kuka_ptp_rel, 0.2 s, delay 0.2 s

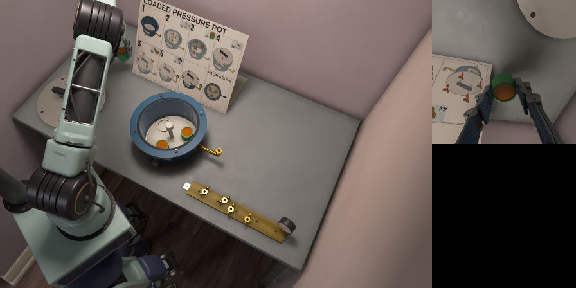R joints -33 55 34 80 -43 42 31, 417 530 107, 16 19 -97, -77 63 0, 42. Torso joints 402. Camera 124 -408 1072, 30 37 -88, 78 -62 0

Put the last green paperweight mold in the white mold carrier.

PTP_REL {A1 6.89, A2 -4.98, A3 2.62, A4 8.52, A5 0.77, A6 -2.75, A7 -5.83}
GRIP(40.5)
